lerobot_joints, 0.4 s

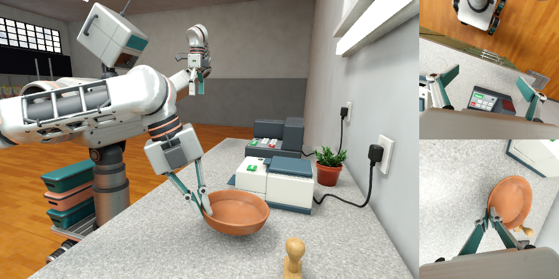R joints 96 59 -76 94 -120 96 -115, 662 -377 65, 33 20 -92, 80 46 38, 6. L joints 140 45 -87 112 -99 137 -149, 381 225 281, 0 0 -100, -14 99 0, 144. Torso joints 226. Camera 828 -781 320, -34 91 -23, 93 36 1
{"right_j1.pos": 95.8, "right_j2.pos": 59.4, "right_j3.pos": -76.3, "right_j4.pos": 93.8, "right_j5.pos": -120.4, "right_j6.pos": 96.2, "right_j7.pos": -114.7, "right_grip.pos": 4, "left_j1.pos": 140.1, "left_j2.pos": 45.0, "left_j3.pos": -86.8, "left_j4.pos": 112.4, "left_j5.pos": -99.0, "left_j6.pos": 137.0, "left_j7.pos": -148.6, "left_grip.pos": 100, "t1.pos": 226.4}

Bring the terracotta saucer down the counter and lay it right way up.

{"right_j1.pos": 104.5, "right_j2.pos": 55.7, "right_j3.pos": -75.3, "right_j4.pos": 97.3, "right_j5.pos": -121.2, "right_j6.pos": 105.6, "right_j7.pos": -110.8, "right_grip.pos": 0, "left_j1.pos": 140.0, "left_j2.pos": 45.1, "left_j3.pos": -86.8, "left_j4.pos": 112.5, "left_j5.pos": -99.0, "left_j6.pos": 136.9, "left_j7.pos": -148.6, "left_grip.pos": 100, "t1.pos": 226.9}
